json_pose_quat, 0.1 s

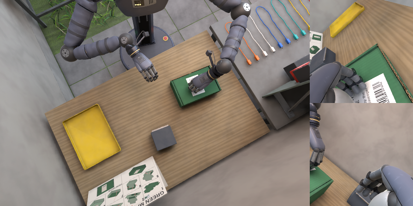R 474 -30 192, 52 25 -82, 74 36 57, 34, tips 14 22 124, 21 72 126, 4 72 126, -13 71 122, -27 74 110. L 547 205 93, 1 -1 -100, -27 96 -2, 35, tips 14 -21 124, 21 -71 125, 4 -71 125, -12 -72 121, -27 -73 109. Base. Camera 775 -76 1174, -15 3 -99, 20 98 0
{"right": {"position": [0.474, -0.030, 0.192], "rotation": [0.159, 0.505, 0.809, 0.256], "gripper": 0.034, "thumb": [0.014, 0.022, 0.124], "index": [0.021, 0.072, 0.126], "middle": [0.004, 0.072, 0.126], "ring": [-0.013, 0.071, 0.122], "little": [-0.027, 0.074, 0.110]}, "left": {"position": [0.547, 0.205, 0.093], "rotation": [0.006, -0.138, 0.990, -0.008], "gripper": 0.035, "thumb": [0.014, -0.021, 0.124], "index": [0.021, -0.071, 0.125], "middle": [0.004, -0.071, 0.125], "ring": [-0.012, -0.072, 0.121], "little": [-0.027, -0.073, 0.109]}, "base": [0.000, 0.000, 0.000]}

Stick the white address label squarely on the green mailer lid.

{"right": {"position": [0.478, -0.028, 0.190], "rotation": [0.159, 0.507, 0.808, 0.254], "thumb": [0.015, 0.022, 0.124]}, "left": {"position": [0.546, 0.206, 0.099], "rotation": [0.001, -0.137, 0.990, -0.010], "gripper": 0.033, "thumb": [0.015, -0.023, 0.124]}}
